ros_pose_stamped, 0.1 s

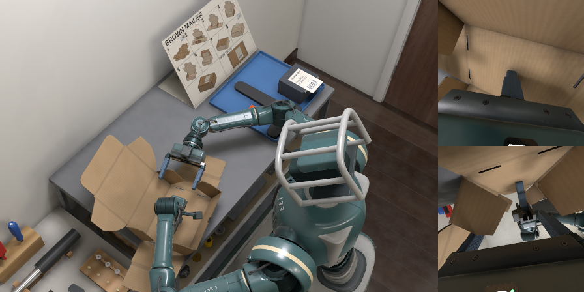R 496 9 92, -13 96 -24, -99 -13 3, 110. L 444 98 15, 6 -35 -93, -10 93 -36, 0. Base. Camera -82 859 1666, 27 -53 -80, -88 -47 2
right_pose: {position: {x: 0.4955, y: 0.0087, z: 0.0918}, orientation: {x: -0.584, y: 0.529, z: 0.470, w: 0.397}}
right_gripper: {position: 0.1100}
left_pose: {position: {x: 0.4438, y: 0.0976, z: 0.0153}, orientation: {x: -0.053, y: 0.982, z: -0.180, w: 0.020}}
left_gripper: {position: 0.0000}
base: {forward: 0.0000, left: 0.0000, turn_left: 0.000}

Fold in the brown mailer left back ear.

right_pose: {position: {x: 0.4784, y: 0.0060, z: 0.0858}, orientation: {x: -0.582, y: 0.532, z: 0.477, w: 0.387}}
right_gripper: {position: 0.1099}
left_pose: {position: {x: 0.4431, y: 0.0978, z: 0.0038}, orientation: {x: -0.054, y: 0.983, z: -0.177, w: 0.015}}
left_gripper: {position: 0.0001}
base: {forward: -0.0001, left: -0.0001, turn_left: 0.000}
